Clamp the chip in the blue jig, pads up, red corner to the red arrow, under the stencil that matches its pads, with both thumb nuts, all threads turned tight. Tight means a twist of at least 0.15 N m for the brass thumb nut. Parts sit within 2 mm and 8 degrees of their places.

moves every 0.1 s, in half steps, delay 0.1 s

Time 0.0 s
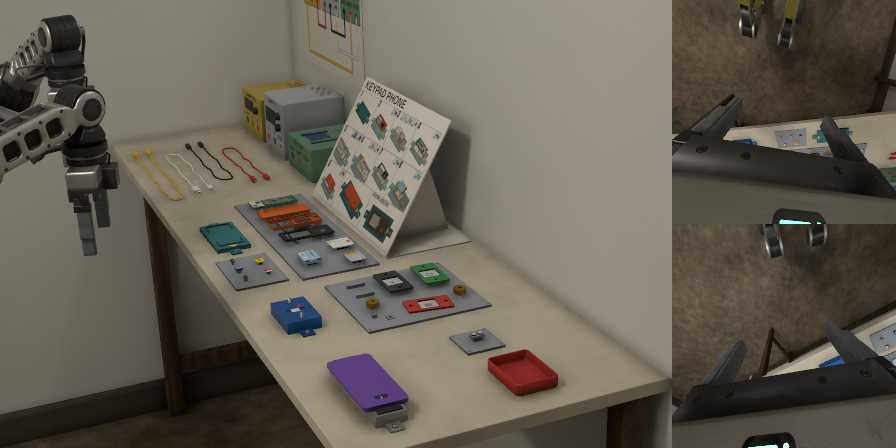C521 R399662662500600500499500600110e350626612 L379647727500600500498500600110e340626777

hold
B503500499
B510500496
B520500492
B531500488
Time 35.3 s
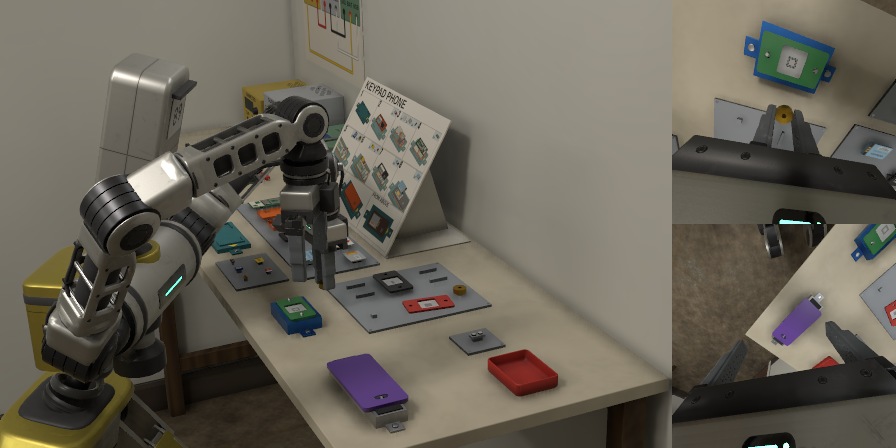C521 R484662627500600500524500597110e425626592 L484706705501600500449500586023e469651775

L431508498498406500500e471476506
L453512499498422502500e478480503
L472514500500442502500
L488510500500468502500
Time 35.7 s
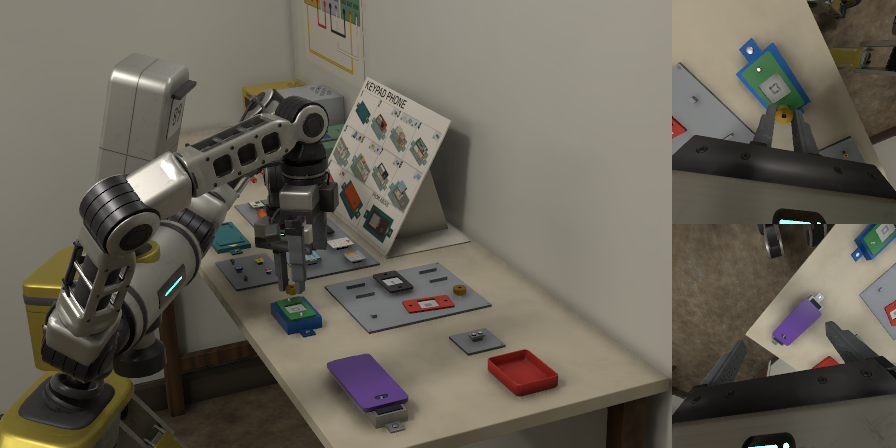C521 R484662627500600500524500597110e425626592 L472708705500600500409500541023e463646776

L496502501500490500500
hold
hold
hold
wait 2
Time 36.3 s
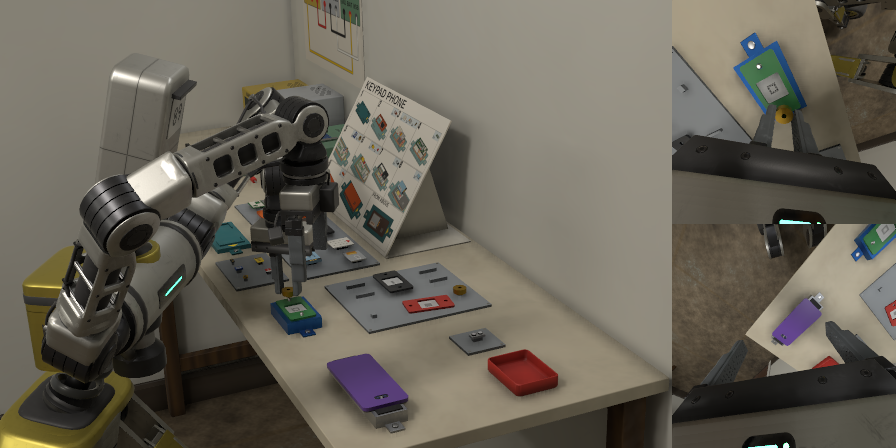C521 R484662627500600500524500597110e425626592 L471709705500600500406500533023e463646776

L500500500500490500500
L500500500500482500500
L500504500500478500500
L500506500500480500500
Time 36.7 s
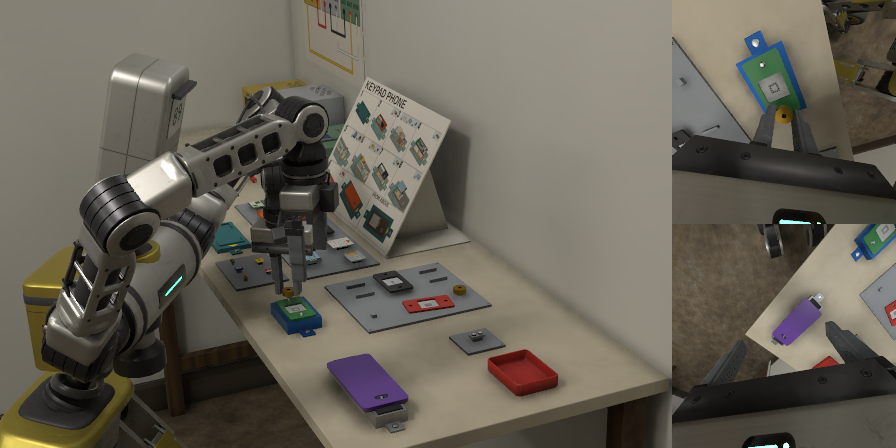C521 R484662627500600500524500597110e425626592 L471709705500600500403500525023e462645776

L500506500500488500500
L500506500
hold
hold
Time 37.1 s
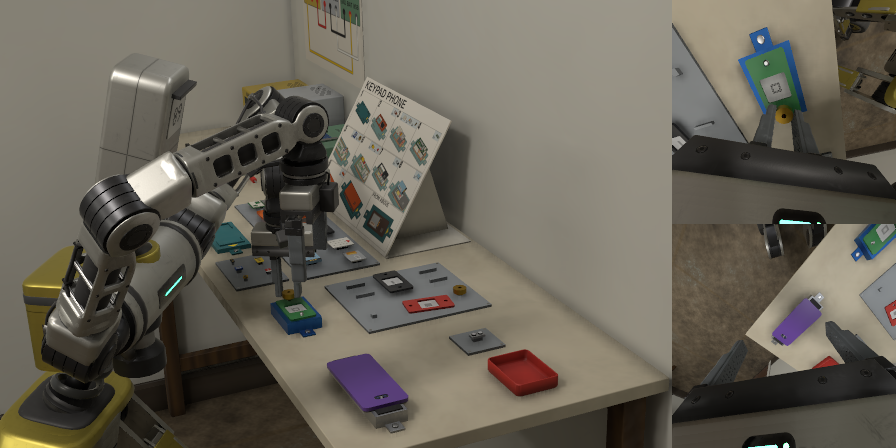C521 R484662627500600500524500597110e425626592 L471710705500600500402500517023e462645776

L500502500500546500500
L500502500500592500500
L500502500500612500500e517522506
L500502500500614500500
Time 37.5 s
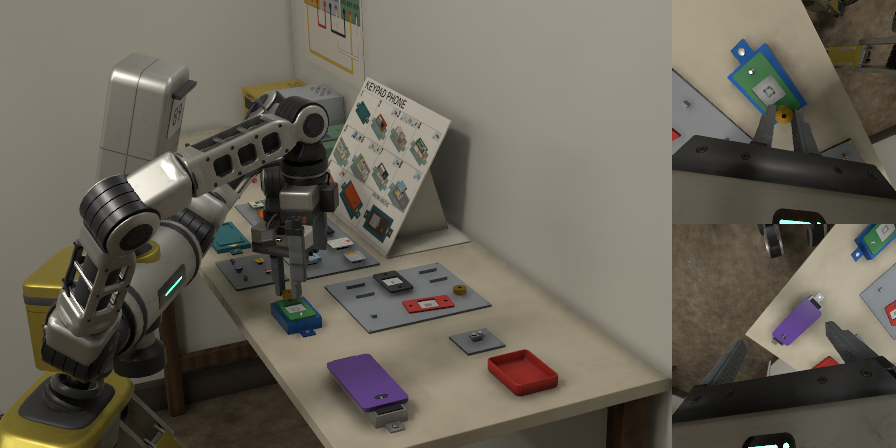C521 R484662627500600500524500597110e425626592 L470710705500600500417500556023e464647776

L500502500500614500500
L500502500500614500500e514522502
L500502500500614500500
L500502500500614500500
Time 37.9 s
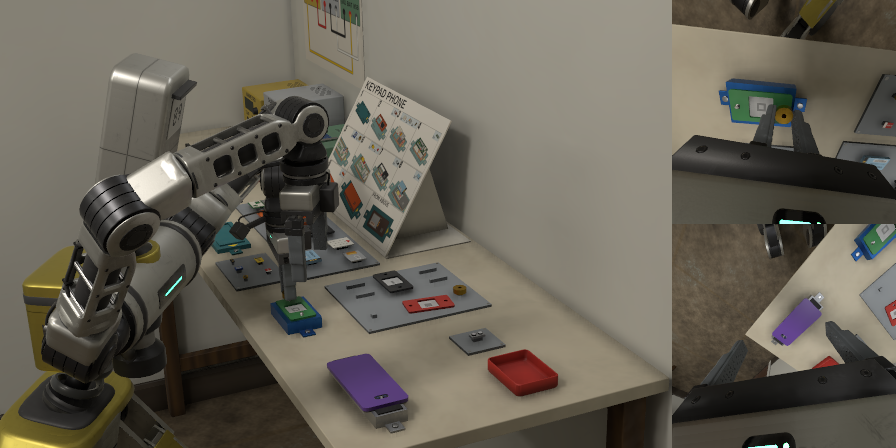C521 R484662627500600500524500597110e425626592 L470710705500600500486500599023e468652777

L500502500500612500500e514518500
L500502498500612500500
L500502498500614500500
L500502498500614500500e512518498
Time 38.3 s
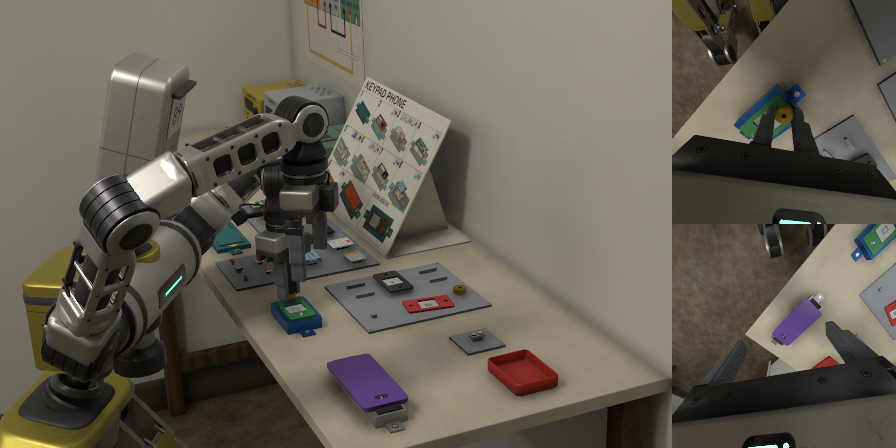C521 R484662627500600500524500597110e425626592 L470710705500600500564500577023e471656777

L500502498500614500500
L500502498500614500500
L500502498500612500500e512514498
L500502498500612500500
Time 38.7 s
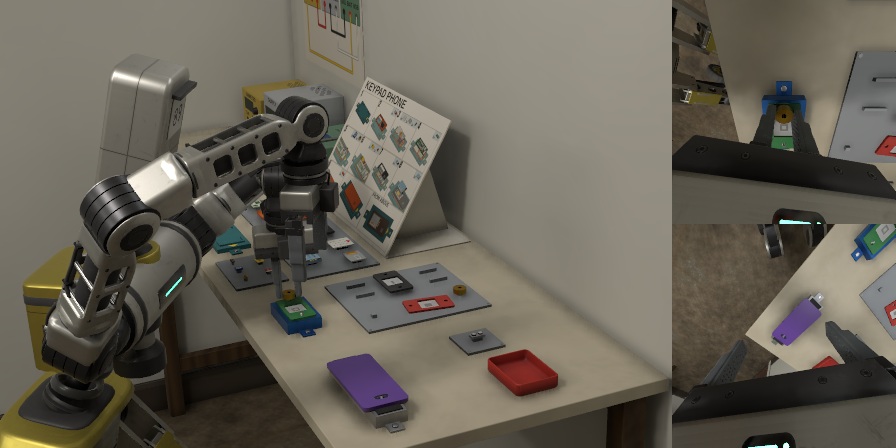C521 R485662627500600500524500597110e425626592 L471710705500600500600500504023e473661777

L500502498500614500500
L500502498500614500500e510516497
L500502498500614500500
L500502498500614500500
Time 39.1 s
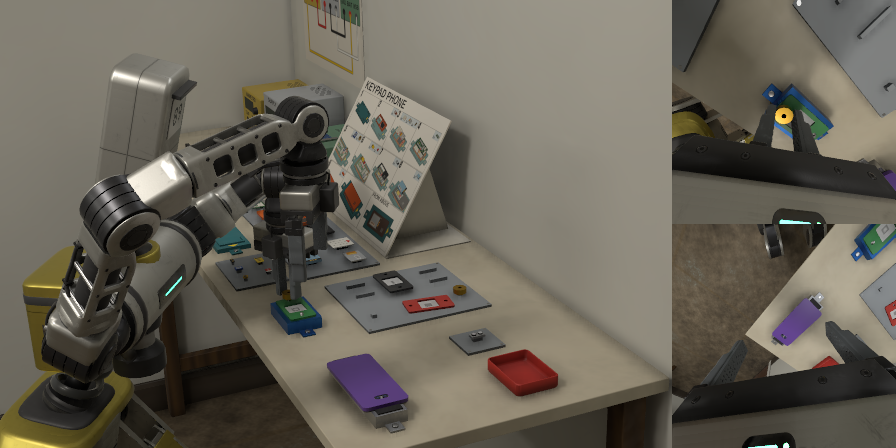C521 R484662627500600500524500597110e425626592 L471710705500600500571500429023e476664777

L500502498500612500500e512516496
L500502498500612500500
L500502498500614500500
L500500500500614500500e508516499
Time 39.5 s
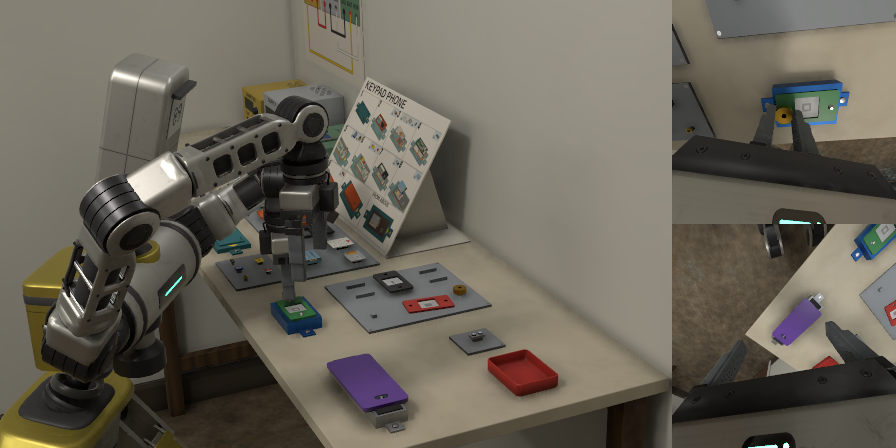C521 R484662627500600500524500597110e425626592 L471710705500600500496500400023e478667776

L500500500500614500500
L500500500500614500500
L500500500500614500500e509516495
L500500500500604500500
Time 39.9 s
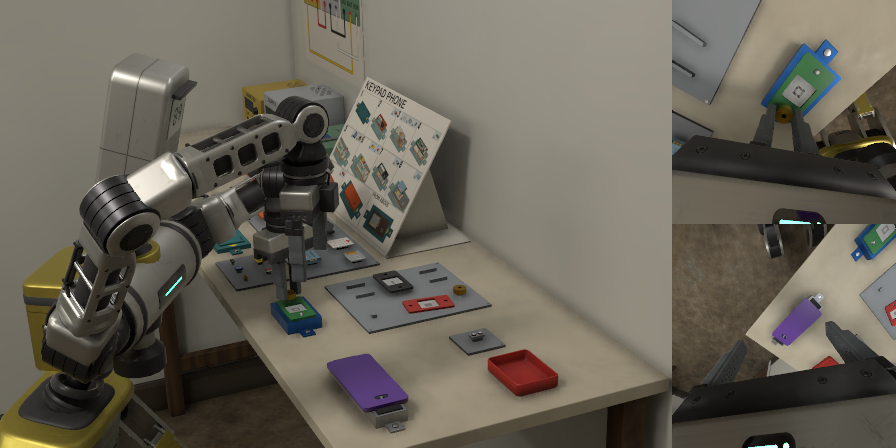C521 R484662627500600500524500597110e425626592 L471710705500600500423500437023e480671775

L500500500500566500500
L500500500500526500500
hold
hold
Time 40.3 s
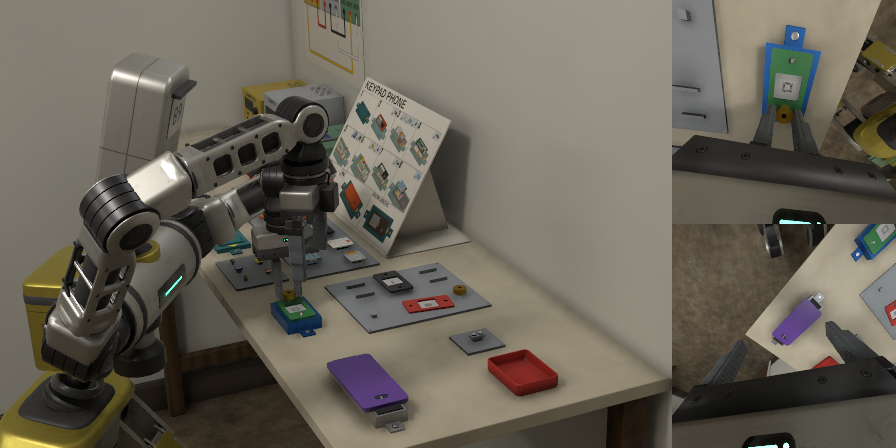C521 R484662627500600500524500597110e425626592 L471710705500600500404500472023e481673774

L500500500500496500510
L500502500500484500500
L500502500500450500500
L500500500500412500500e490482503
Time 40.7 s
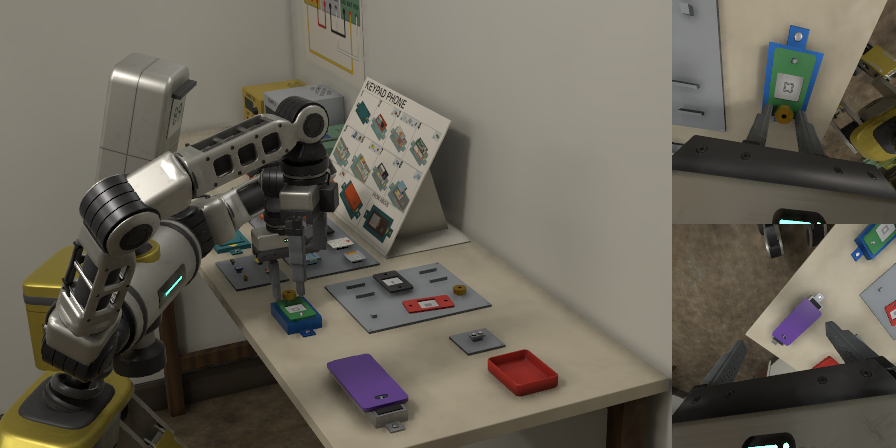C521 R484662627500600500524500597110e425626592 L471711705500600500407500463033e481673774

L500500500500394500500
L500498500500392500500
L500500500500390500500e490480503
L500500500500390500500
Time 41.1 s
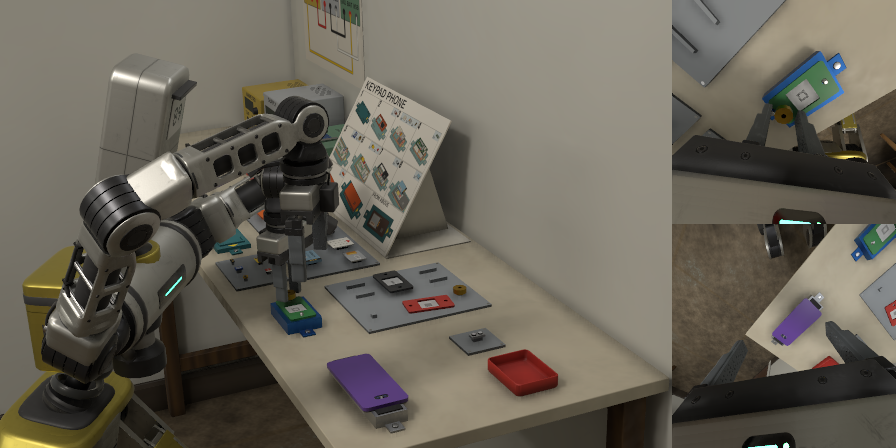C521 R485662627500600500524500597110e425626592 L471710705500600500458500409033e479670775

L500500500500390500500
L500500500500390500500e490484503
L500500500500390500500
L498500500500392500500
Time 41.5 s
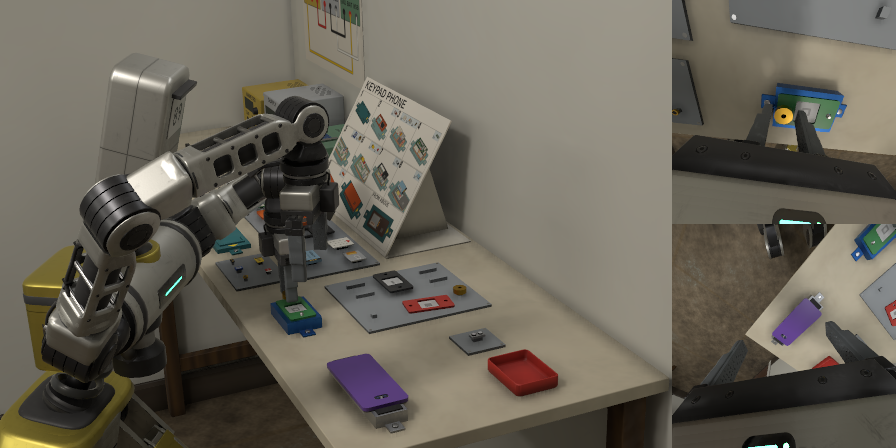C521 R485662627500600500524500597110e425626592 L471711705500600500537500407033e477666776

L500500500500392500500e488480502
L500500500500390500500
L500498500500390500500
L500500500500390500500e490484501
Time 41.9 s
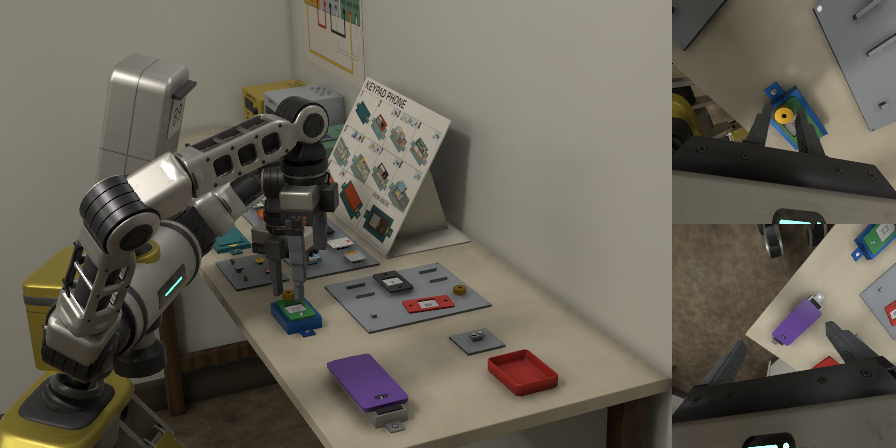C521 R484662627500600500524500597110e425626592 L470711705500600500593500462033e475663777

L500500500500390500500
L500500500500392500500
L500500500500392500500e488482502
L500500500500390500500
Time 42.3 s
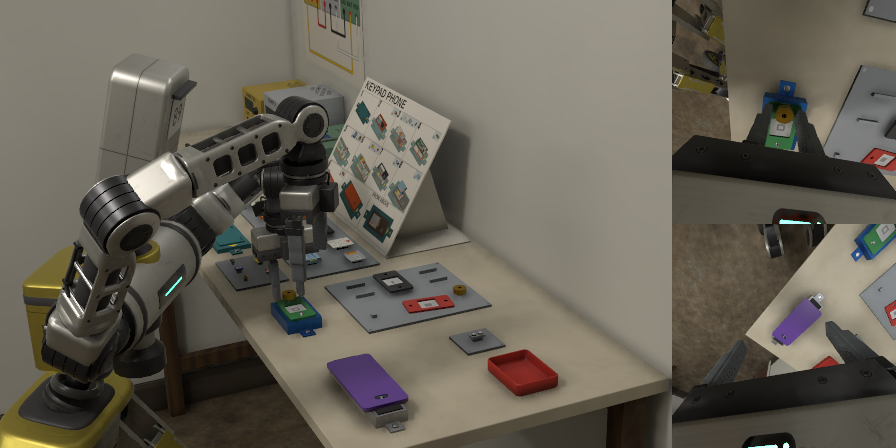C521 R484662627500600500524500597110e425626592 L470711705500600500592500540033e473660777

L500500498500390500500
L500500500498390500500e484480500
L500500500500390500500
L500500500500392500500
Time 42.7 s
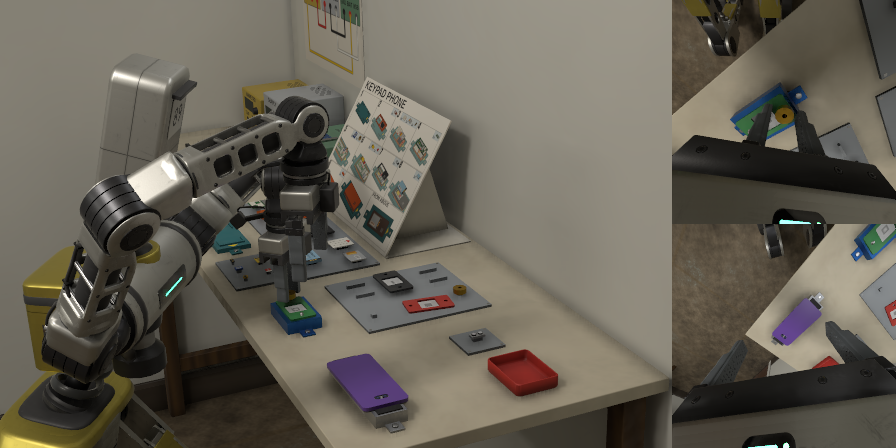C521 R485662627500600500524500597110e425626592 L471710705500600500534500594033e470656777

L500500500500392500500e486482500
L500500500500390500500
L500500500500390500500
L500500500500390500500e484478498
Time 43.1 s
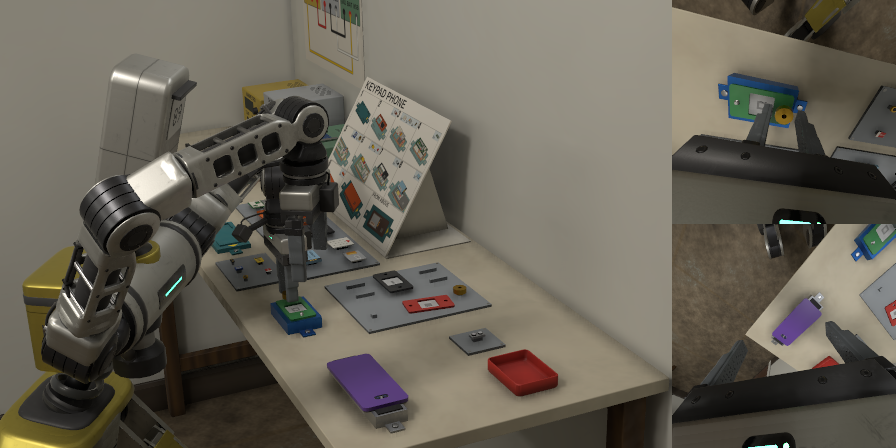C521 R484662627500600500524500597110e425626592 L470711705500600500456500590033e467651777

L500500500500390500500
L500500500500396498500
L500500500500426500500e486482498
L500500500500460500467
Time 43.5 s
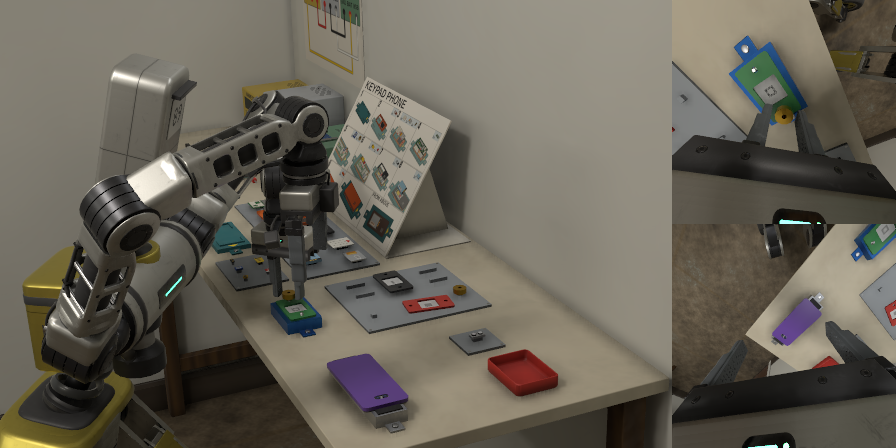C521 R485662627500600500524500597110e425626592 L471711705500600500406500534033e464647776

L500500500500488500500
L500500500500510500500
L500500500500550500500
L500500500500590500500
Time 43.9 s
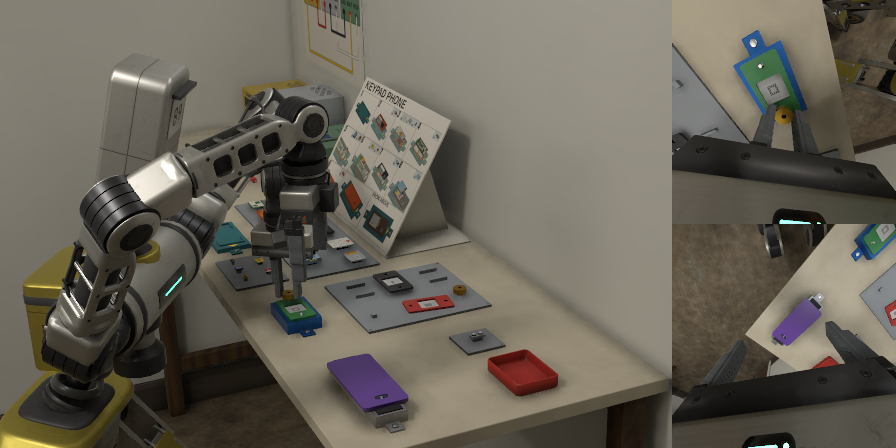C521 R484662627500600500524500597110e425626592 L470711705500600500405500532023e463646776

L500500500500608500500e515522506
L500500500500610500500
L500500500500612500500
L500500500500612500500e514520502
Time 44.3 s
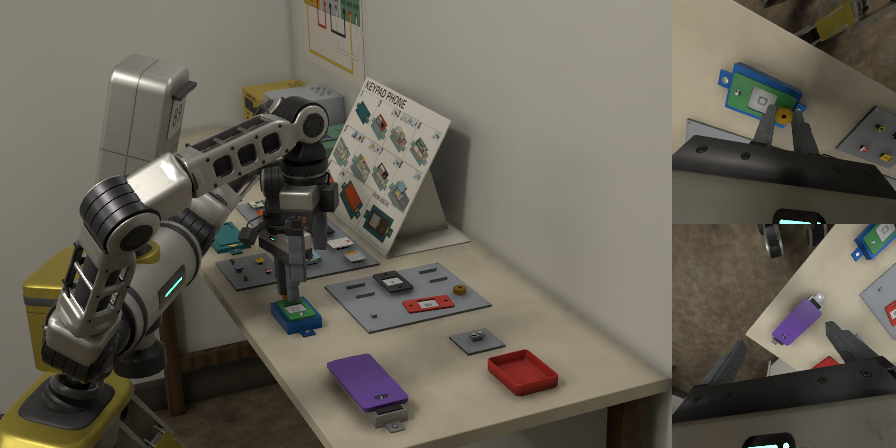C521 R484662627500600500524500597110e425626592 L470711705500600500455500589023e466650777

L500500500500610500500
L502500500500610500500
L502500498500612500500e514516500
L502500498500612500500
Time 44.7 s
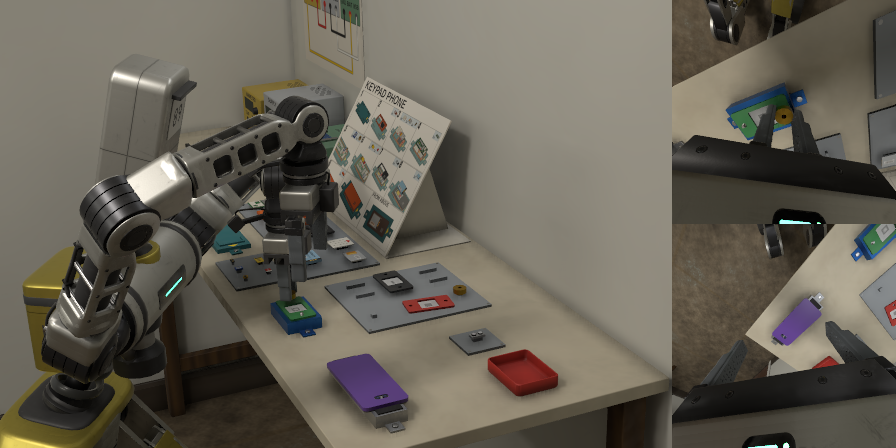C521 R484662627500600500524500597110e425626592 L470711705500600500534500594023e470655777

L500500498500612500500
L500500498500610500500e512516498
L500500498500610500500
L500500498500612500500
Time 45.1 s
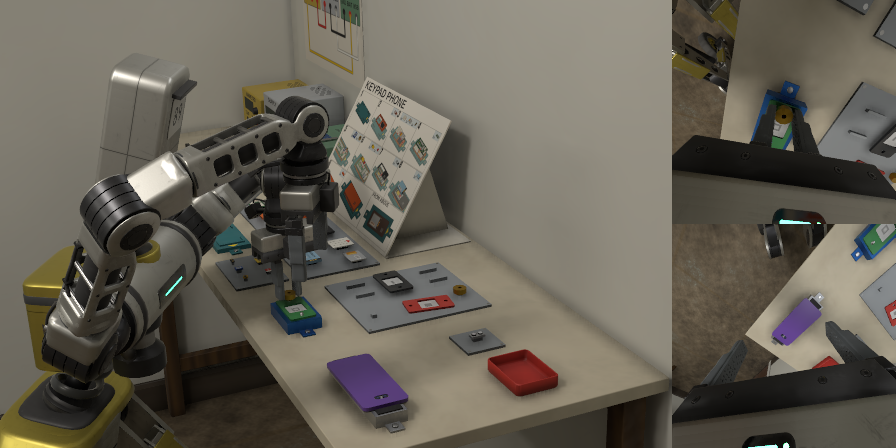C521 R485662627500600500524500597110e425626592 L470711705500600500592500540023e472659777

L500498498500612500500e510514497
L500498498500612500500
L500498498500612500500
L500498498500612500500e510512497
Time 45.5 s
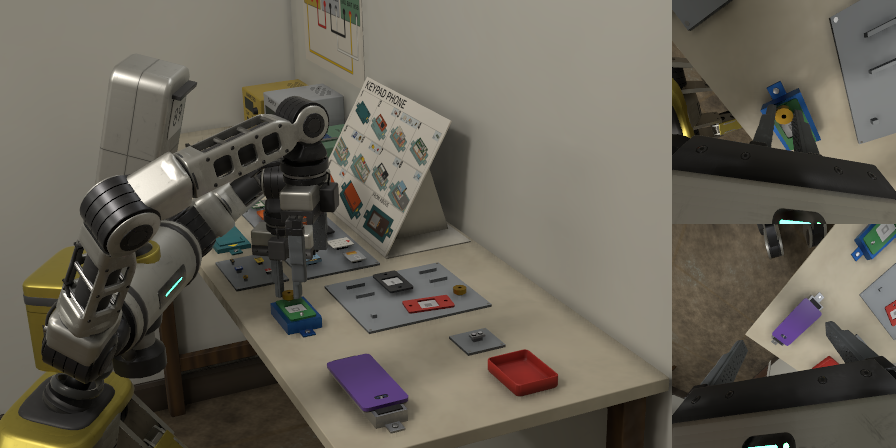C521 R485662627500600500524500597110e425626592 L471711705500600500592500460023e475663777

L500498498500610500500
L500498498500610500500
L498498498500612500500e510514497
L498498498500612500500
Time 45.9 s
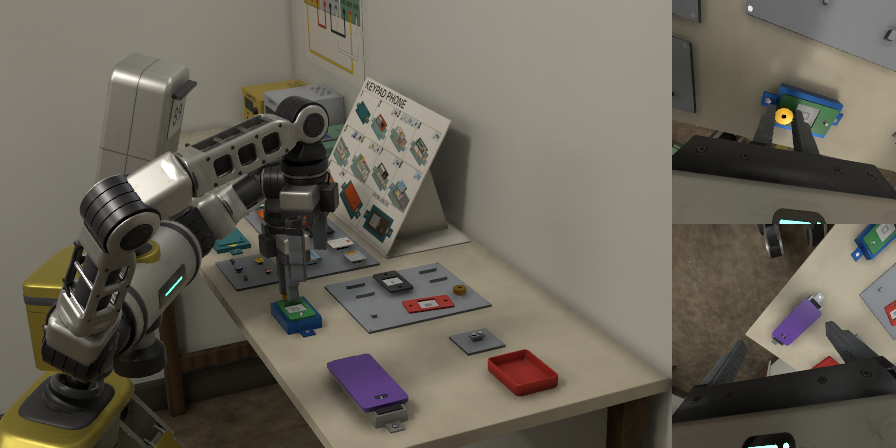C521 R485662627500600500524500597110e425626592 L471711705500600500534500406023e477666776

L498498498500612500500
L498498498500612500500e509514495
L498498498500612500500
L498498500500612500500
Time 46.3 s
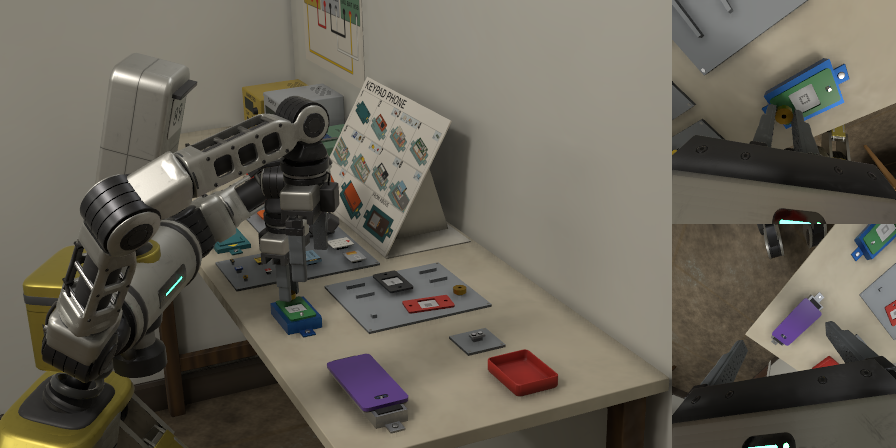C521 R485662627500600500524500597110e425626592 L471711705500600500454500411023e479670775

L498498500500612500500e507514493
L498498500502604500500
L500498500500566500500
hold
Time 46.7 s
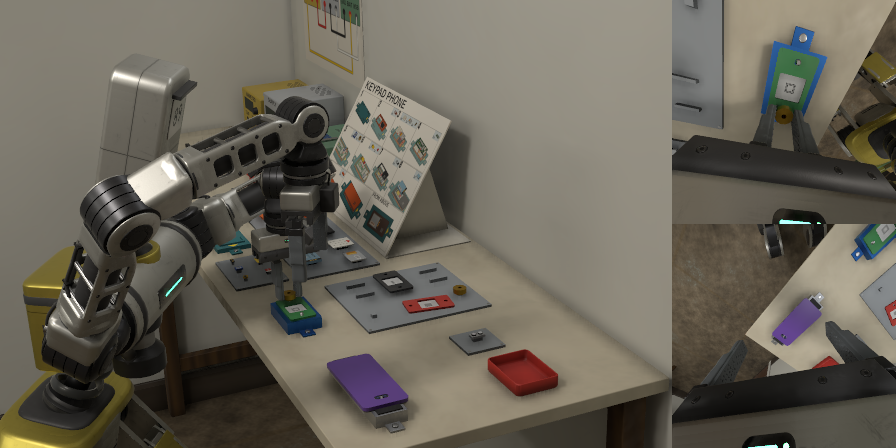C521 R485662627500600500524500597110e425626592 L471711705500600500405500468023e481673774

L500498500500504500500
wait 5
L500496500
hold
hold
L500496500500496500510
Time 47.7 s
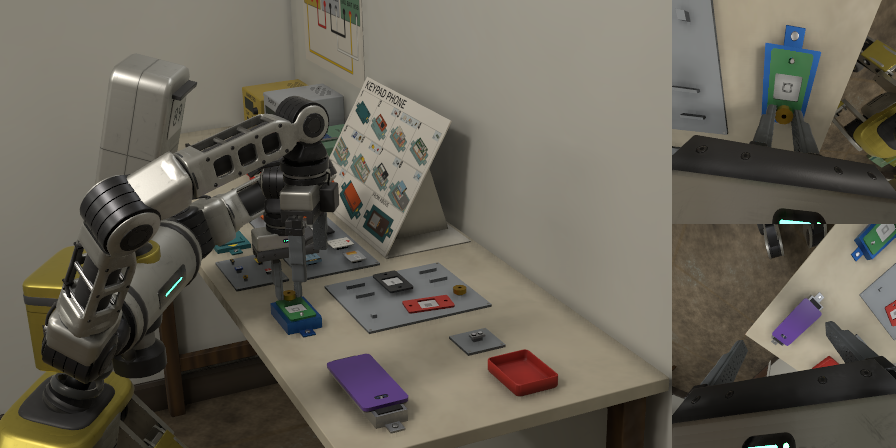C521 R485662627500600500524500597110e425626592 L471711705500600500404500472023e481674774

L500498500500484500500
L498498500500450500500
L500502500500414500500e491482505
L500502500500394500500
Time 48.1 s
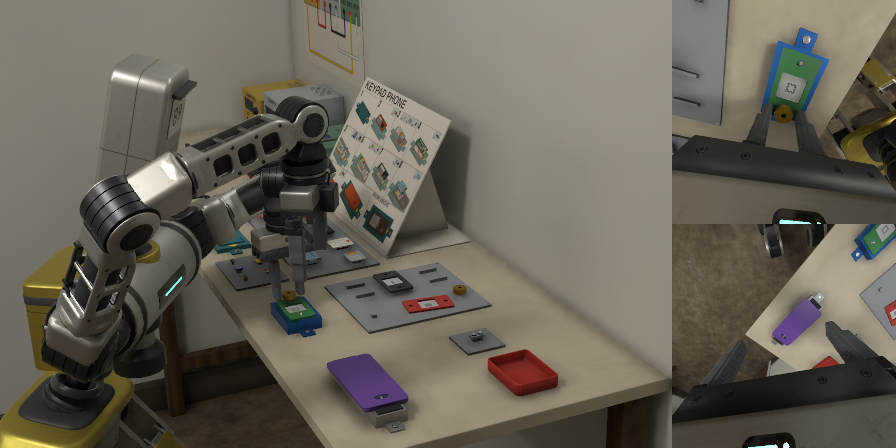C521 R485662627500600500524500597110e425626592 L470710705500600500414500449033e481673774

L500500500500390500500
L500500500500390500500
L500500500500390500500e490482503
L500500500500390502500
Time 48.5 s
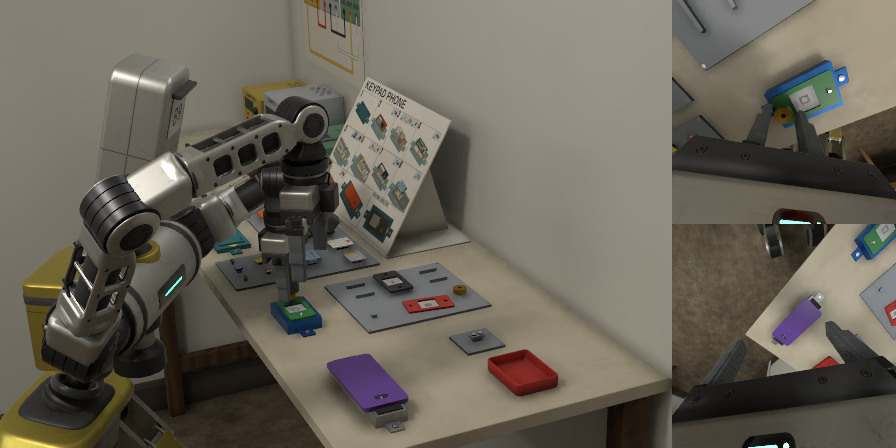C521 R484662627500600500524500597110e425626592 L471711705500600500477500403033e479670775

L500500500500392500500e488480504
L500500500500392500500
L498498500500390500500
L500498500500390500500e490482503
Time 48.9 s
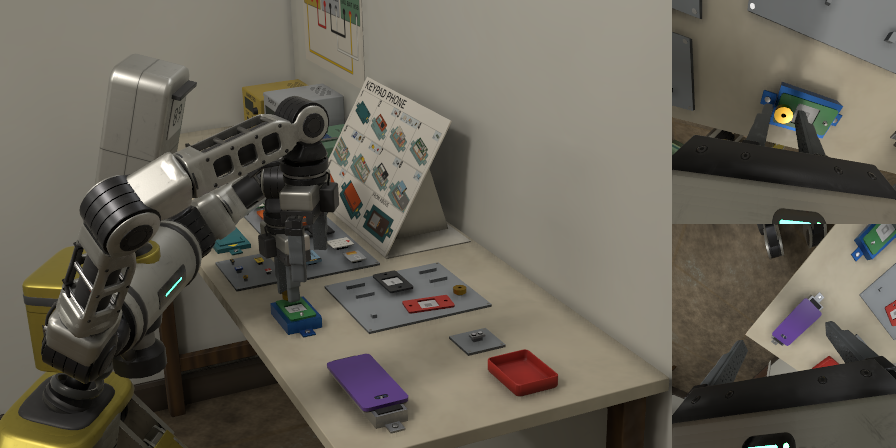C521 R484662627500600500524500597110e425626592 L470711705500600500554500416033e477666776

L500500500500390500500
L500500500500390500500
L500500500500390500500e488482504
L500500500500392500500
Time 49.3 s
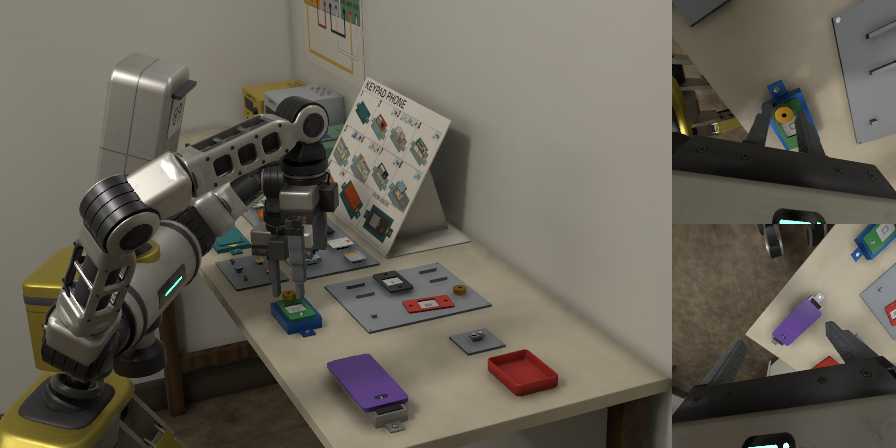C521 R484662627500600500524500597110e425626592 L470710705500600500598500481033e475662777

L500500500500392500500
L500500500500390500500e488482502
L500500500500390500500
L500500500500390500500e486480502
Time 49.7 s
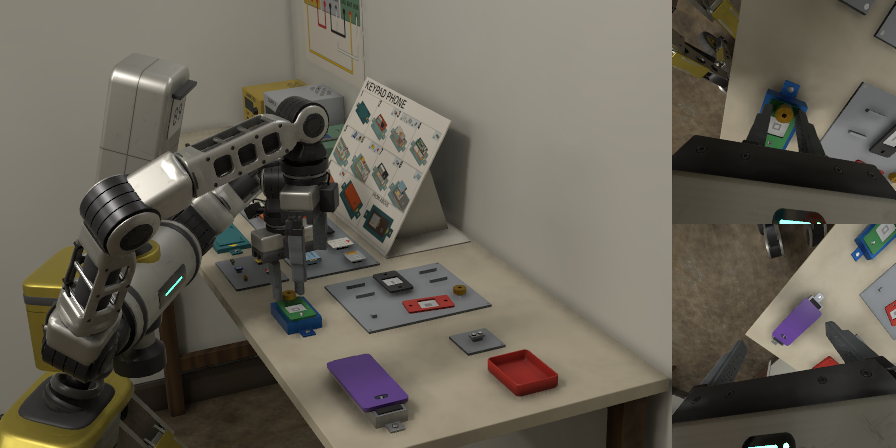C521 R485662627500600500524500597110e425626592 L470710705500600500581500558033e473659777

L500500500500392500500
L500500500500392500500
L500500500498390500500e484480500
L500500500498390500500
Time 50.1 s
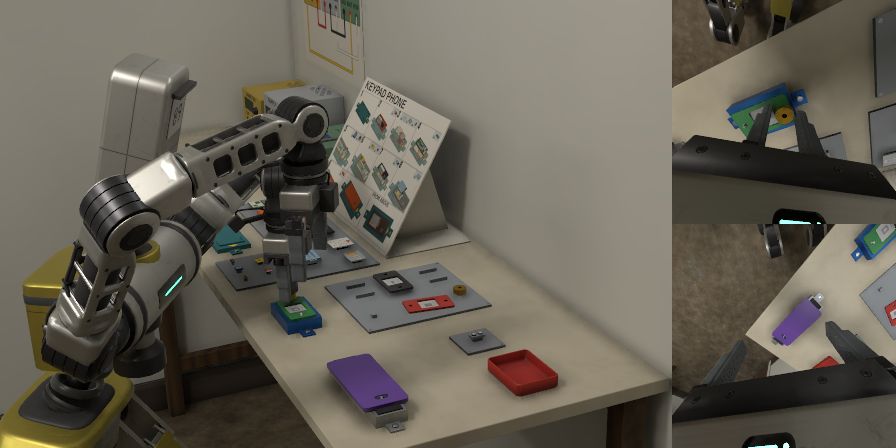C521 R484662627500600500524500597110e425626592 L471711705500600500515500599033e470655777

L500500500500390500500
L500500500500390500500e485480496
L500500500500390500500
L500500500500392500500
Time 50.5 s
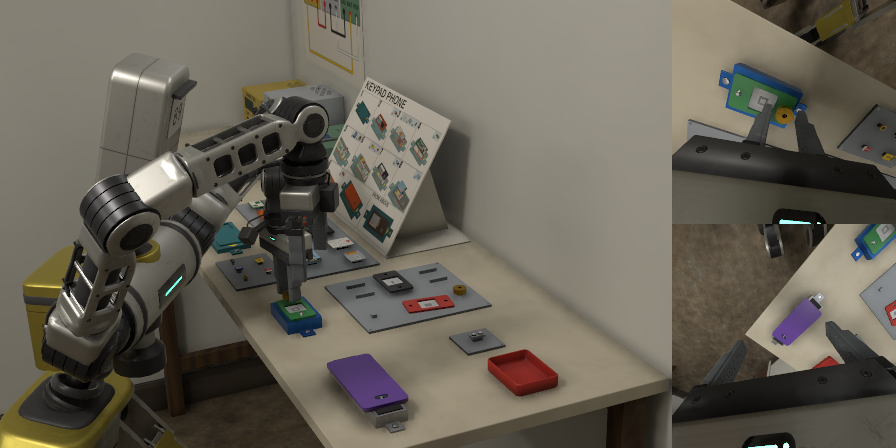C521 R485662627500600500524500597110e425626592 L471711705500600500439500579033e467650777

L500500500500398500500e481476495
L500498500500426500500
L500498500500458500467
L500500500500486500500
